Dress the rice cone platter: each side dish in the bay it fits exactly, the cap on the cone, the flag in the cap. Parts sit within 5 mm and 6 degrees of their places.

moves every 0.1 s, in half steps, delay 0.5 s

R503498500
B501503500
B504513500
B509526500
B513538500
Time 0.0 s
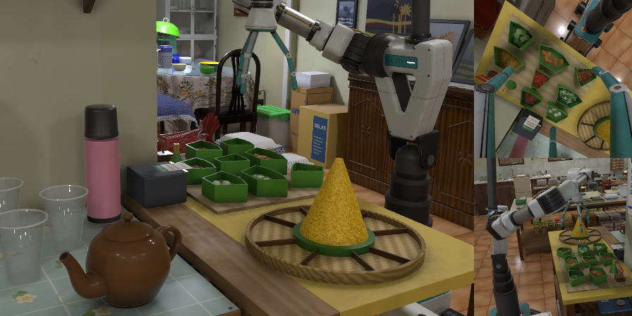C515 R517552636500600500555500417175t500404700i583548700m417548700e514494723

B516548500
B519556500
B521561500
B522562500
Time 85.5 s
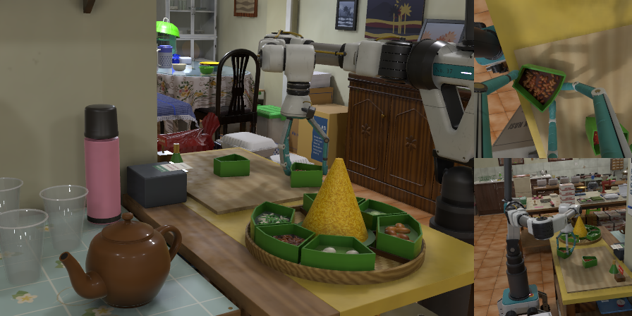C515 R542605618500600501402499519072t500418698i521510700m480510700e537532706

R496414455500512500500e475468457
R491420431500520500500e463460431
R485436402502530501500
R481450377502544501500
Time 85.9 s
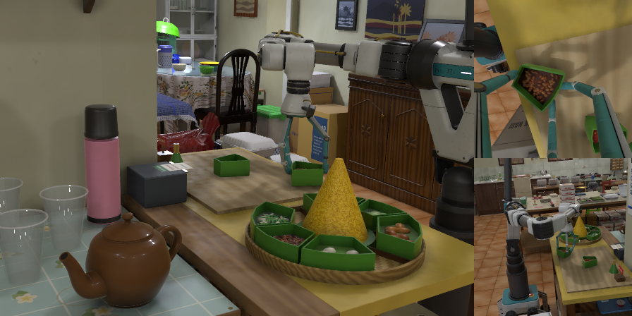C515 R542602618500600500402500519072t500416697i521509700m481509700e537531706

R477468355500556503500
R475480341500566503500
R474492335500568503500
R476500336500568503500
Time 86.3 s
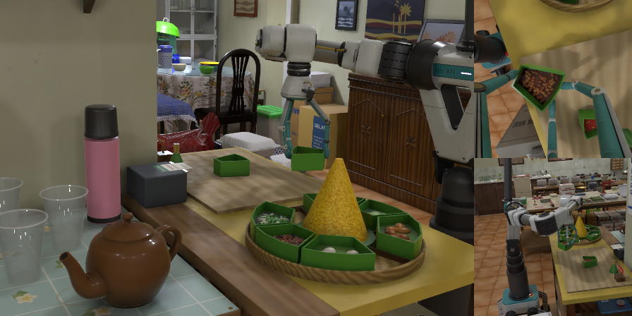C515 R541591613500600500403500524072t500416697i521509700m481509700e534527700

R477508348499560504500e485488361
R479514366498550503500e495492375
R483522391498538503500
R487530416499526502500
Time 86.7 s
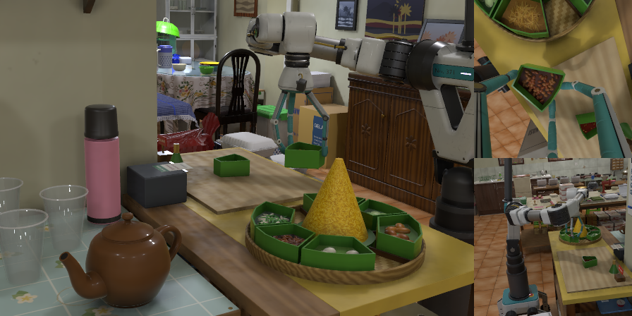C515 R537585592499600502413499549072t500416697i521509700m481509700e525521678

R491534444499516502500
R496532468
R500520483
hold
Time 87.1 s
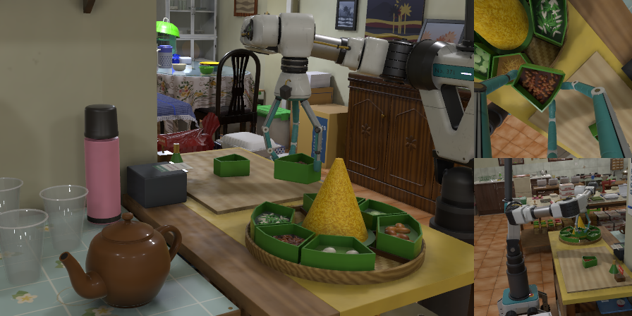C515 R533586568499600503434497575072t500416697i521509700m481509700e522518653

R502502497
hold
hold
hold
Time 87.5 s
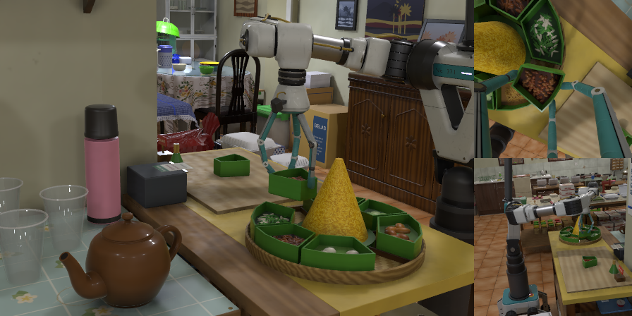C515 R531591557499600503444497583072t500416697i521509700m481509700e522520643

hold
R503506502499502502500
R503514502
R503526502
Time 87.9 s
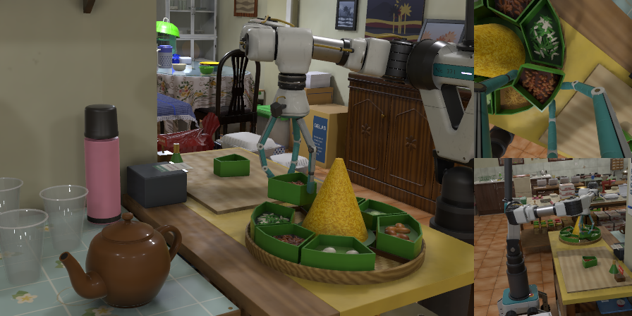C515 R530593556499600503444497583072t500416697i521509700m481509700e522520642

R503532502
R503536500
R503536500
R503534500
R504530501
R503524500
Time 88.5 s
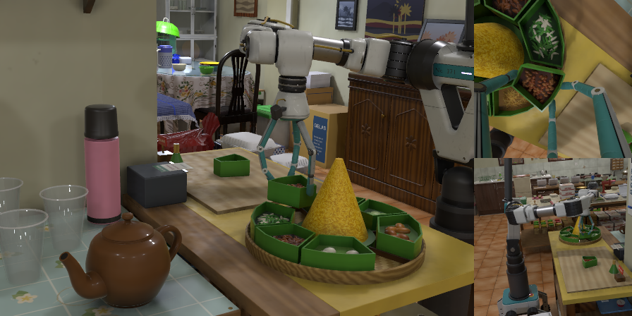C515 R530595556498600502445497583072t500416697i521509700m481509700e521521643

R503518500
R503514500
R503510500
hold
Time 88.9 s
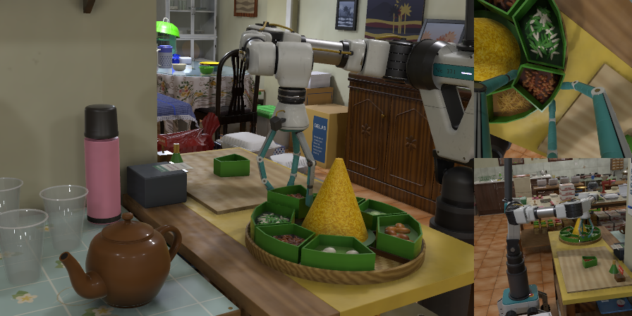C515 R530601556498600502445497583072t500416697i521509700m481509700e521524643

hold
hold
hold
hold
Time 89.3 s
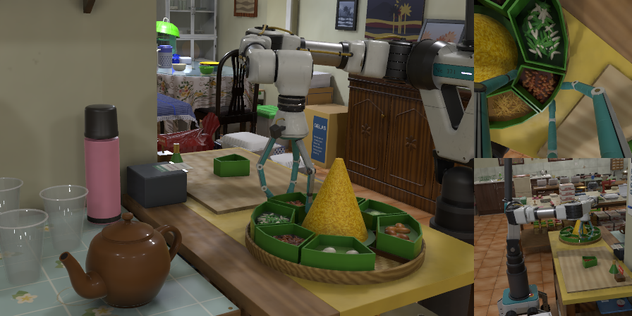C515 R531605556498600502445497583072t500416697i521509700m481509700e521526643

hold
R502500501
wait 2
Rt500493501i514508500m486508500
R503498500t500495501m487508500
Rt500495501i514509500m487508500
R503498500t500492500i507506500m491507500
Rt500496500i499502500m498502500
